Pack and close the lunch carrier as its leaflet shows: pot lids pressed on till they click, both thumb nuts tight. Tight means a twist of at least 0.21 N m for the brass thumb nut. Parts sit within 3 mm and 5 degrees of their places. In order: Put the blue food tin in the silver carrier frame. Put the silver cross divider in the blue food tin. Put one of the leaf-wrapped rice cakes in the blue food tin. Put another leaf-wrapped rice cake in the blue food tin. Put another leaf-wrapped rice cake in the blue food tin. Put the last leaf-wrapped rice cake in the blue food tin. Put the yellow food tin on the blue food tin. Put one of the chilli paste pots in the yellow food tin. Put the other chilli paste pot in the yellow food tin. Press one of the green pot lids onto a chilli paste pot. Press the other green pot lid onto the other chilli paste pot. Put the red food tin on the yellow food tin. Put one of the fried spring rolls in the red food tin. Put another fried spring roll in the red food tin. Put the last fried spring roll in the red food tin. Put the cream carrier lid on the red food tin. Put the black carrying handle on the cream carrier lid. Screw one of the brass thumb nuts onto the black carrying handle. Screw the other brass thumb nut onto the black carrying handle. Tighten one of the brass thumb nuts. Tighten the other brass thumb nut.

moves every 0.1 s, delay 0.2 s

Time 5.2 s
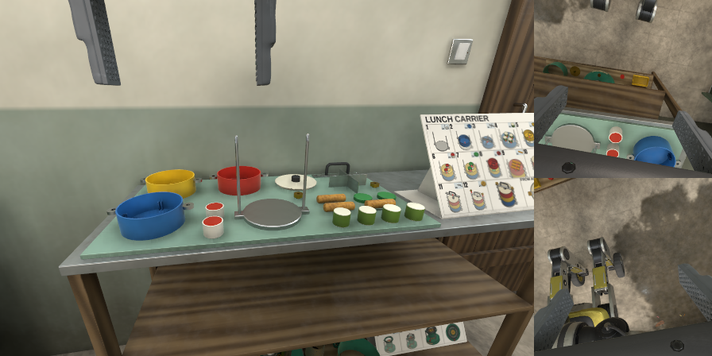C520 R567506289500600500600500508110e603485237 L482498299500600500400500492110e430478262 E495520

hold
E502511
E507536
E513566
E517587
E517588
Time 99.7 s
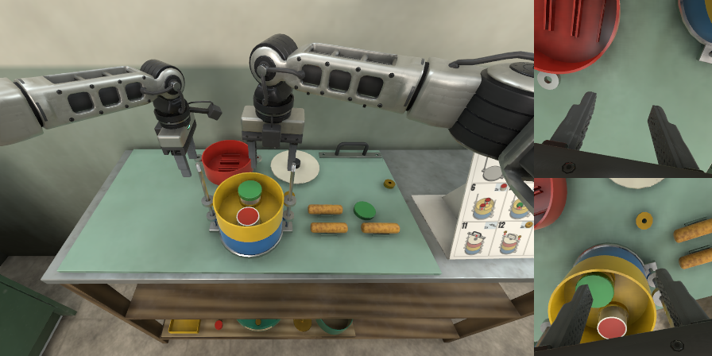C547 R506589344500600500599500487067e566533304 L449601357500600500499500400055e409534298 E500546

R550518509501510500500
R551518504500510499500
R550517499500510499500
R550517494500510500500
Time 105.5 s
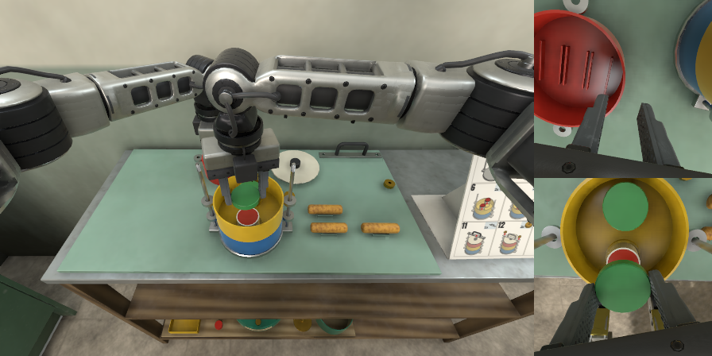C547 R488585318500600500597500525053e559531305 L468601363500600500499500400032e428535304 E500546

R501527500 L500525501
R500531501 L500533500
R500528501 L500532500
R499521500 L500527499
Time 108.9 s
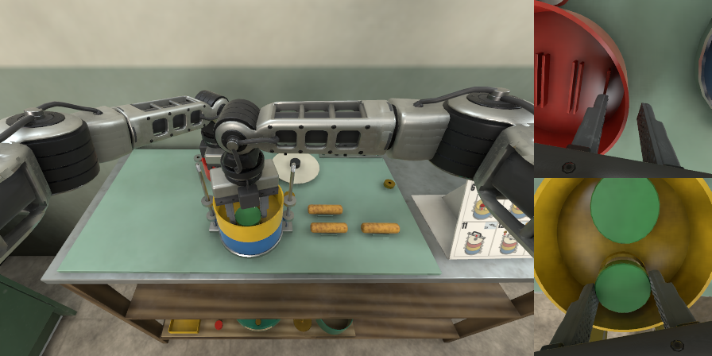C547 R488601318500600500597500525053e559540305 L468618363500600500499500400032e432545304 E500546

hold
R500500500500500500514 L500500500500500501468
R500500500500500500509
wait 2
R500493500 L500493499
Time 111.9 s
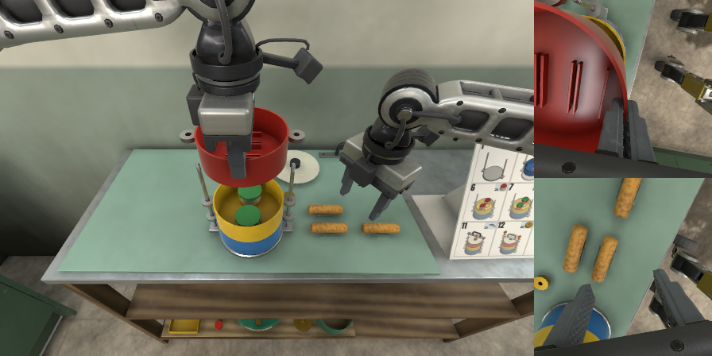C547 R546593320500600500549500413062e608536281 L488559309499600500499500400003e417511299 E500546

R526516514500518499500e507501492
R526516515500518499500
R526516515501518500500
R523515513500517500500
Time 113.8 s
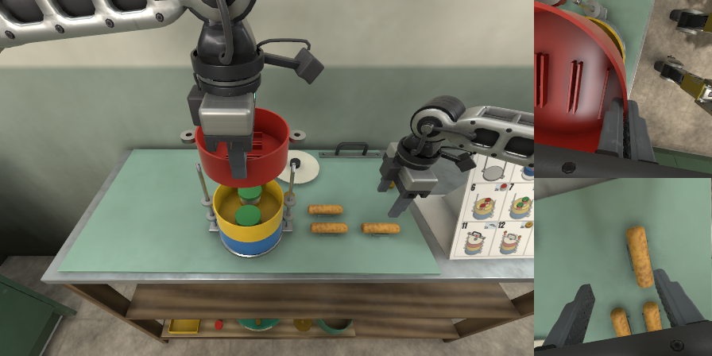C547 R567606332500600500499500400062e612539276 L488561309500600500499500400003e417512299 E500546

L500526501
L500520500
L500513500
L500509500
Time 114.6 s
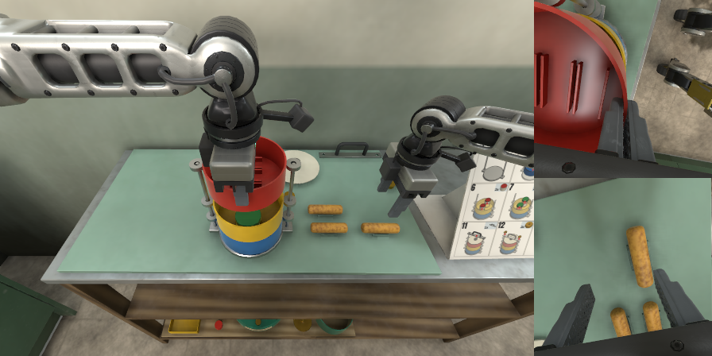C547 R567606332500600500499500400062e612539276 L488576309499600500499500400003e416520301 E500546

R500511493500500500480 L500512500
R500523487 L500524500
R500532486 L500524500e500508501
R500533488 L501517500
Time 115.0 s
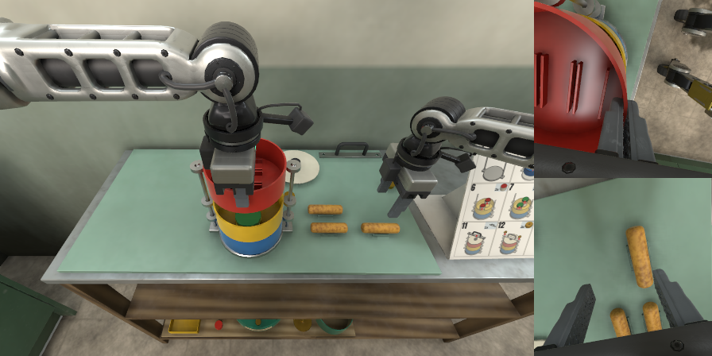C547 R567609330500600500499500400042e612540275 L488580309499600500499500400003e416523301 E500546

R501528492 L501512500
R500519497 L500510500
R500510499
L500501500
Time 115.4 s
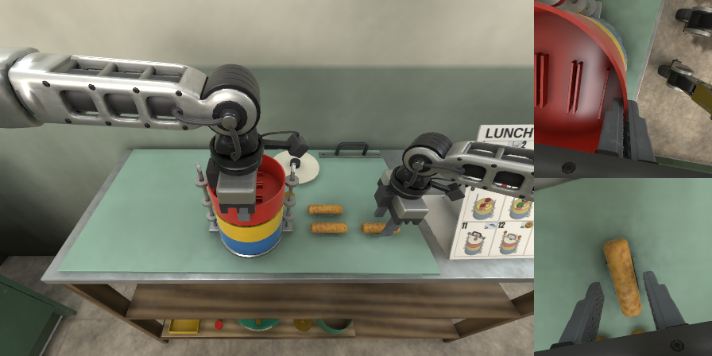C547 R567622326500600500499500400042e612545274 L488587309499600500499500400003e417525301 E500546

L500500500
hold
R500500500499500500480 L500500500500500500540
L500500500500500500540
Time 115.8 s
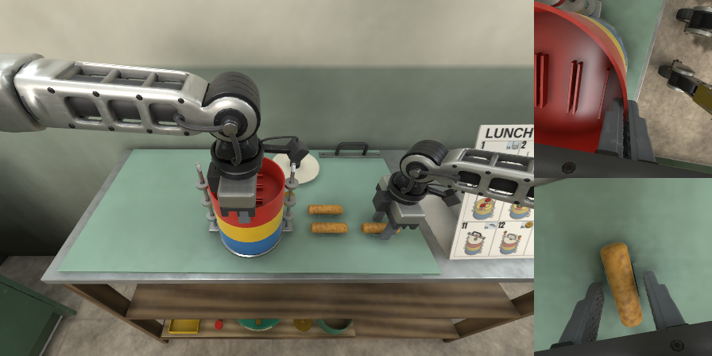C547 R567623325500600500499500400042e612545274 L488588309499600501499501400003e417525301 E500546

L500500500500500500540
R500499500501500500497 L500500500500500500517
hold
R500500500
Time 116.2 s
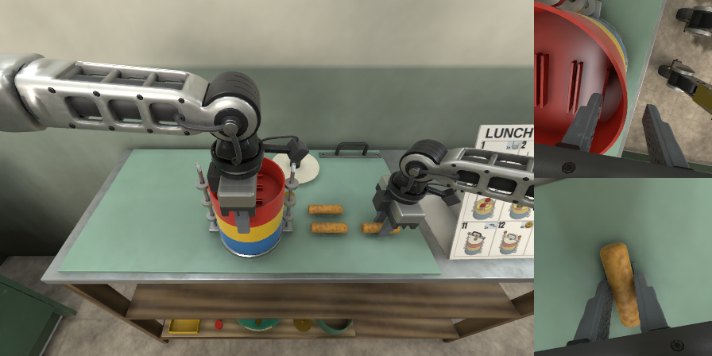C547 R567623325500600500499500400024e612545274 L488588309499600500499500400050e417525301 E500546

R499499500 L500498500
R495489502 L500487500
R490479506 L499473501
R483474509 L496462505500496500500
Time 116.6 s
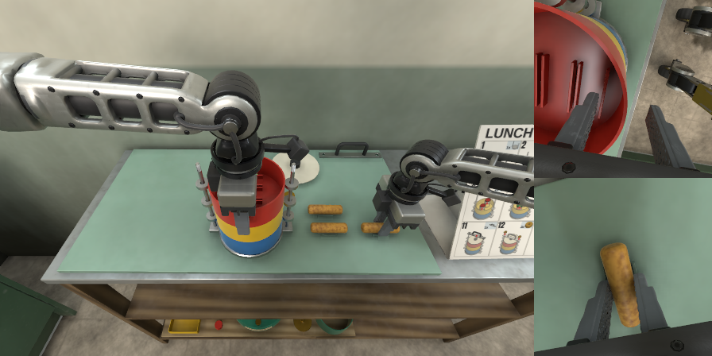C547 R566620326500600500499500400024e612545274 L488584309499600500499500400051e417524301 E500546

R478473511 L491460510500492500500
R475473513 L486471517500487500500
R473473515 L481484523500484500500
R470473515e479490523 L479491525500482500500
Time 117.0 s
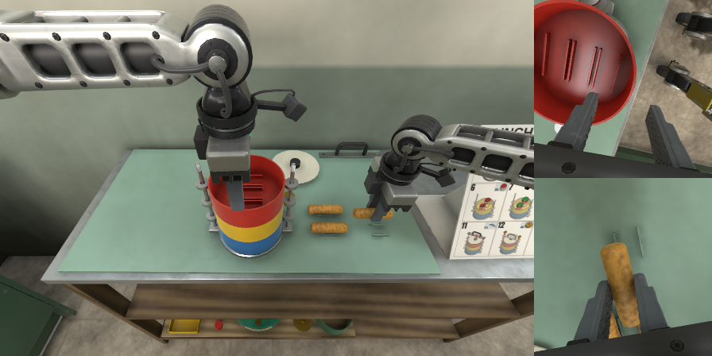C547 R556609331500600500499500400024e608542280 L483570315499600500514501401051e414517299 E500546

R470473514e479487522 L479493525500481500500
R470473512e478490520 L480494525500481500500
R470473511e477491519 L480494525500482500500
R469473510500500500500 L480494526500482500500
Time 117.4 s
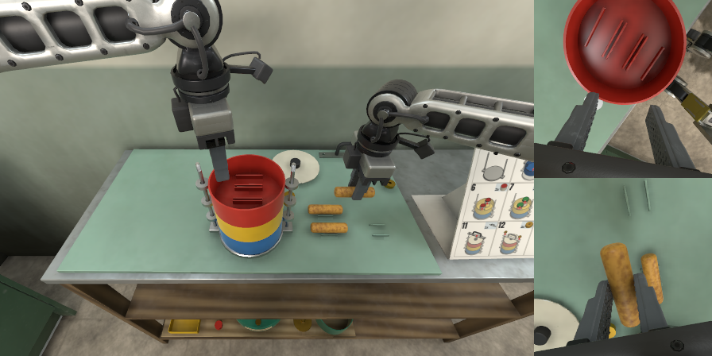C547 R545598336500600500499500400024e599537289 L476567324500600500538500407051e409516297 E500546

R468473508 L479494525500482500500
R468473507 L479493525501482500500
R468473505 L479494525501482500500
R467474504 L480494525500482500500
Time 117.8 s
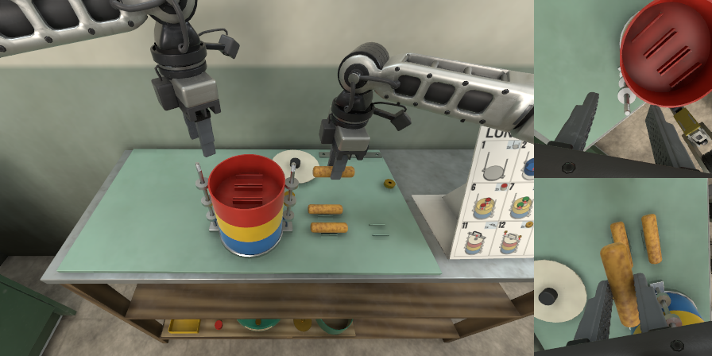C547 R529585340500600500499500400024e588533297 L465564337500600500564500423051e407515295 E500546

R466475502 L480494525500481500500
R464481499 L480494525500481501500
R461487497500499500500 L480493525501482501500
R460493495 L480493525501482500500
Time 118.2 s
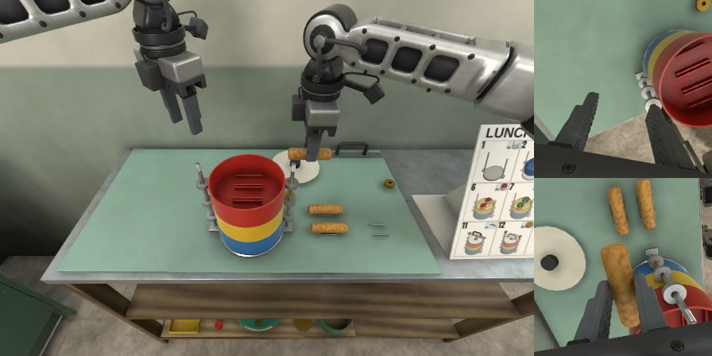C547 R514575341500600500499500400024e576528302 L457561348500600499583500444051e407515296 E500546

R459495494 L479494525500482500500
R461498494 L479494525500482500500
R464499494 L481494524501482500500
R470500494 L484495520501485500500
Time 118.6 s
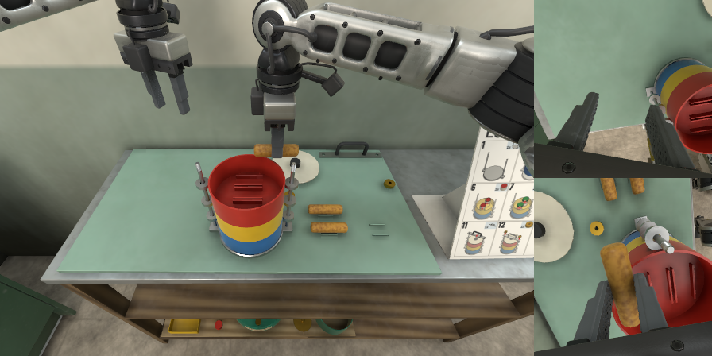C547 R499574339500600500500500400024e562526305 L449559357500600499594500465051e411514297 E500546

R476500494 L488496515500489500500
R487500496 L494498508
R496500499
L500500500501500501500
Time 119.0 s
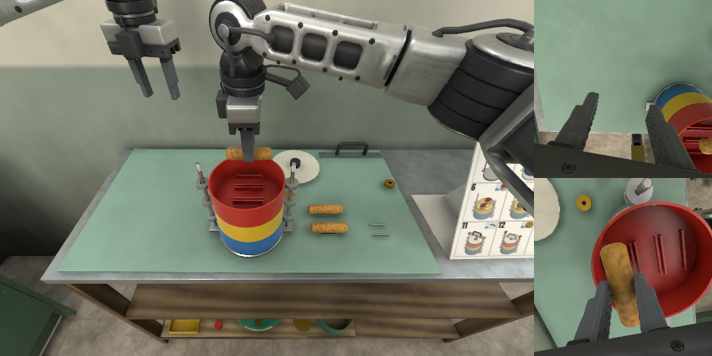C547 R488574336500600500500500400024e553526305 L443557364501600500598499482051e415514299 E500546

hold
hold
R500514500
R500528500
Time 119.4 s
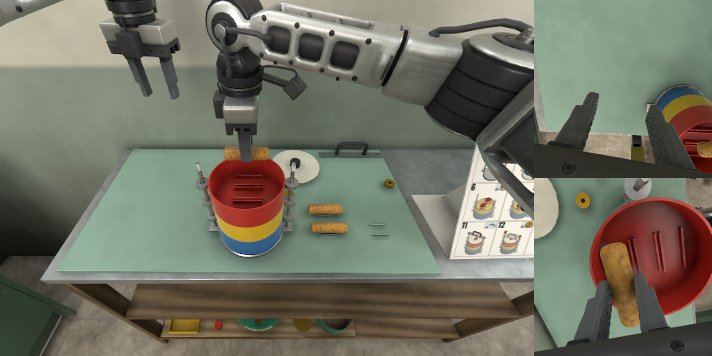C547 R488574336500600500500500400024e553526305 L443557364500600500598500482051e414514299 E500546

R501532500
R500526500
R500519500
R500514500
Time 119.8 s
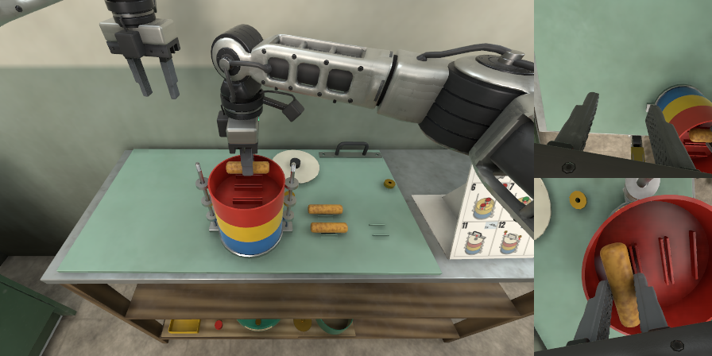C547 R488587336500600500500500400024e553532306 L443557364500600500598500482051e414514299 E500546

R500511500
R500510500
R500506500
hold
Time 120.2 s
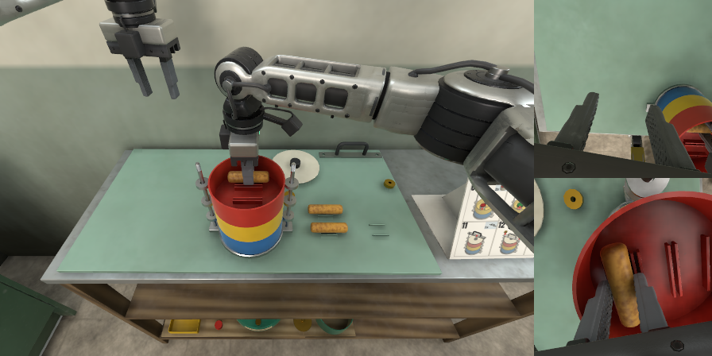C547 R488591336500600500500500400024e553535305 L443557364500600500598500482051e414513299 E500546

hold
R500501500500500500507
hold
hold
hold
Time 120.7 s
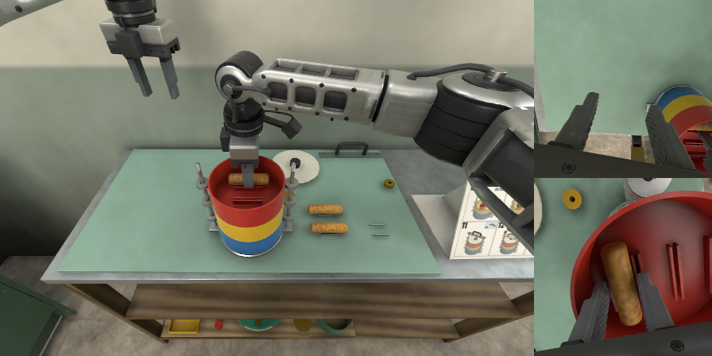C547 R488591337500600500500500400031e553535305 L443557364500600500598500482051e414514299 E500546

R500494500
R500481500
R501466500
R502455499
R510453498500501500500
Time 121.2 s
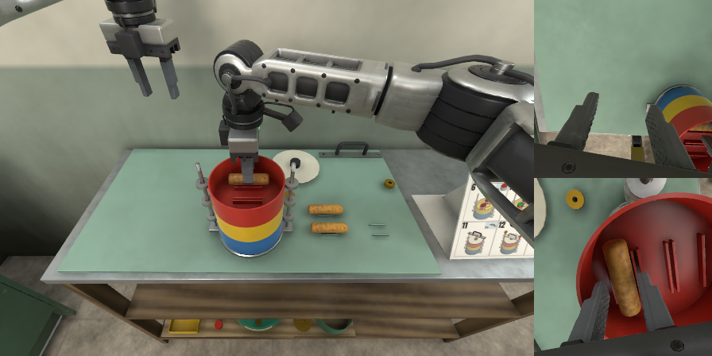C547 R488583336500600500500500400031e554531306 L443557364500600500598500482051e414514299 E500546

R524460496500503499500
R537471493500505500500
R546483491500506500500
R551491491499506500500
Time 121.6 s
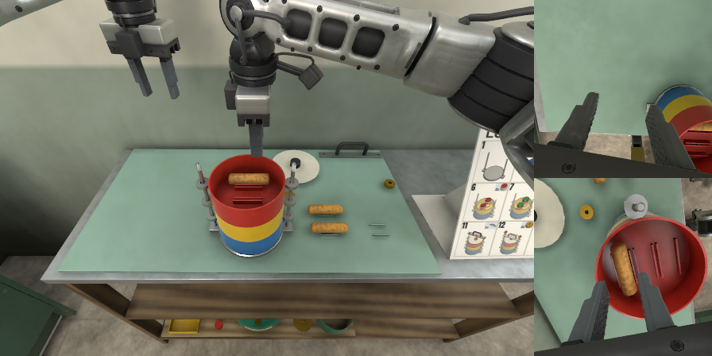C547 R498566335500600500496500400031e563522305 L443557364500600500598500482051e414514299 E500546

R551494491499506500500
R551494491499506500500
R552494490499507499500
R552495490500507499500
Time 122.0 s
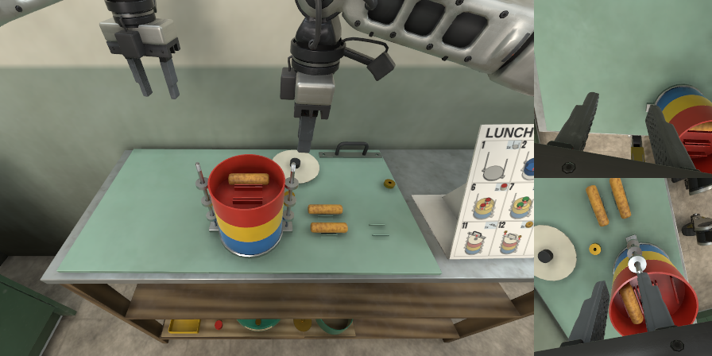C547 R523562330500600500485500401031e583522299 L443557364500600500598500482051e414514299 E500546

R551495491500506500500
R551494491499506500500
R551494490499507500500
R551494490500507500500
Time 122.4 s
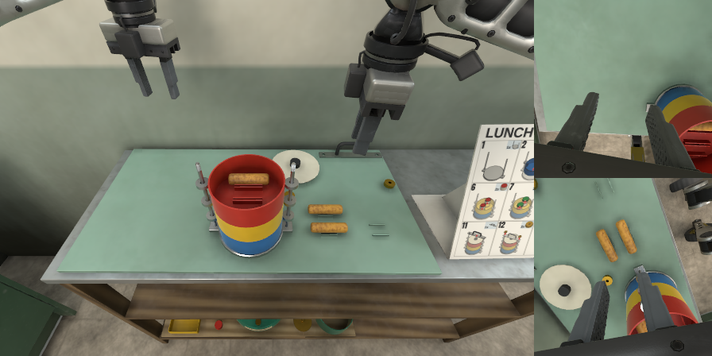C547 R542560326500600500477500403031e601523288 L443557364500600500598500482051e414514299 E500546

R551494491500506499500
R546495492499505499500
R536496493499504500500e517497476
R523497496500503500500e511498484
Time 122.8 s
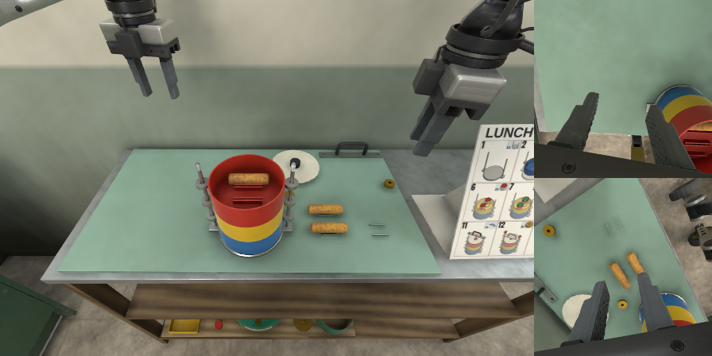C547 R563558322500600500468500405031e613524275 L443557364500600500598500482051e414514299 E500546

Re504499494
R502500500
hold
R500500500
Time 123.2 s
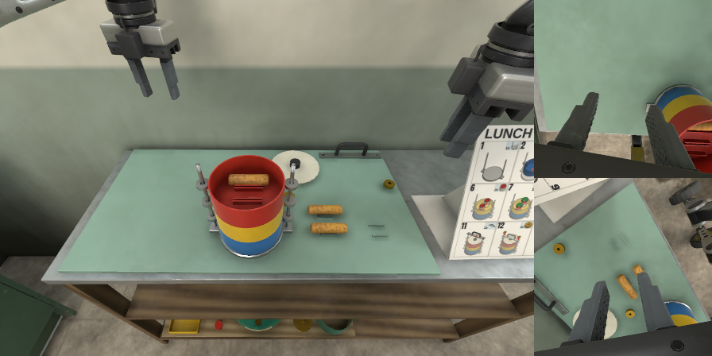C547 R570557321500600500466500406031e616523270 L443557364500600500598500482051e414514299 E500546

B500500504
B500500516
B500500533
R498500500 L498500500 B500500549
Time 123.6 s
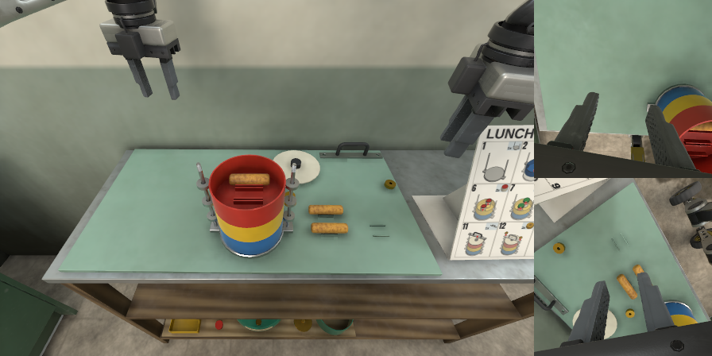C547 R570557321500600500466500406031e616523270 L443557364499600500598501482051e414514299 E500546

B500500560
R499500501 L498500499 B500500566
R499500501 B500500565
B500500560
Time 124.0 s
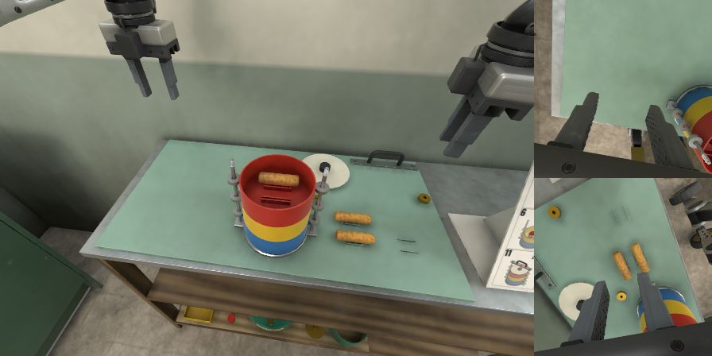C547 R569557321500600500466500406031e616523271 L443557364500600500598500482051e414514298 E500546

B500500549
R501500499 L501500500 B500500535
R502500499 L502500500 B500500517
hold
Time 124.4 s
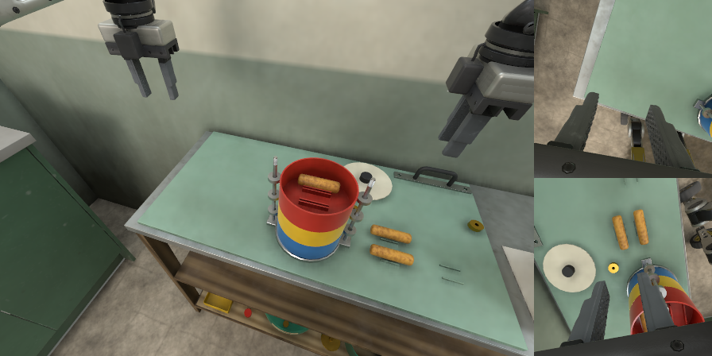C547 R569557321500600500466500406031e616523270 L443557364500600501598500482051e414514299 E500546

L502500501
L501500501
R500500500
hold
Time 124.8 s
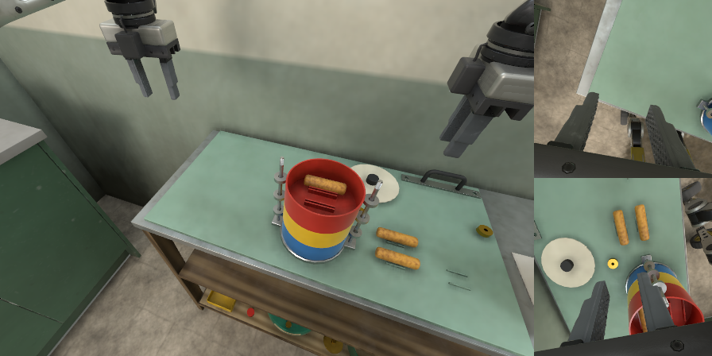C547 R569557321500600500466500406031e616523271 L443557364500600500598500482051e414514299 E500546

hold
R502515501500500500511
R504531502
R507543504
R508549505
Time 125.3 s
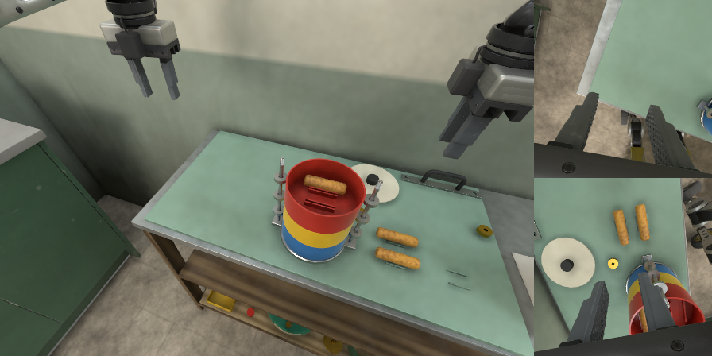C547 R570564322500600500466500406042e617526269 L443557364500600500598500482051e414514299 E500546

R508553504
R508553504
R508553504
R508551504
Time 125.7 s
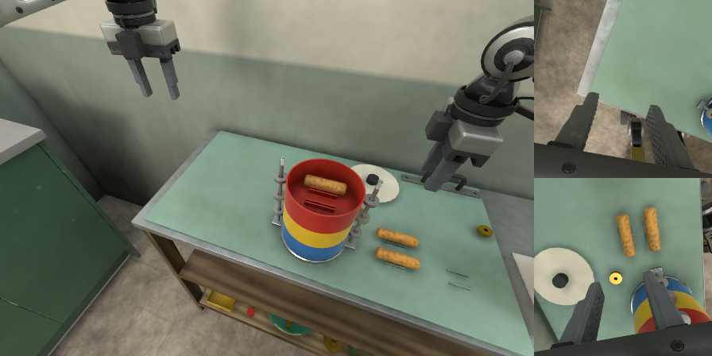C547 R573583323500600499466500406042e618533267 L443557364500600500598500482051e414514299 E500546

R506543503
R505532502e499505501
R503517502e500501500
hold
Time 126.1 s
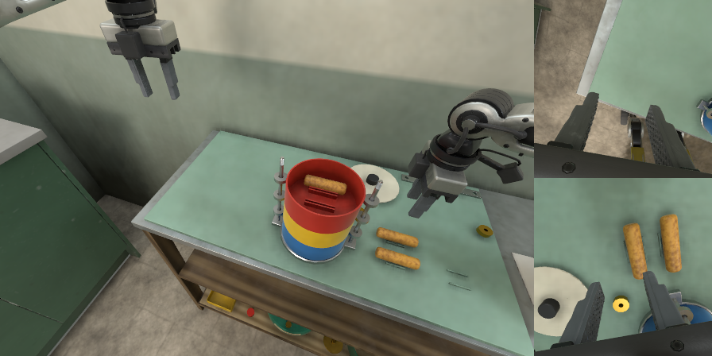C547 R577605325500600499466499406042e618538267 L443557364500600500598500482051e414514299 E500546

R500499500500501500500
hold
hold
R497511494
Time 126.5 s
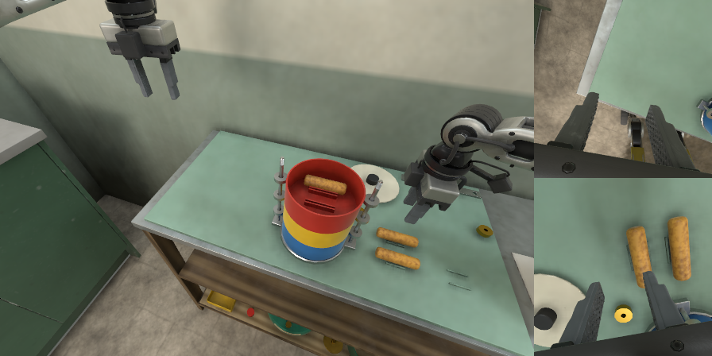C547 R577606325500600500465500406042e618538267 L443557364500600500598500482051e414514299 E500546

R495524488
R495532486
R496533489
R497528493
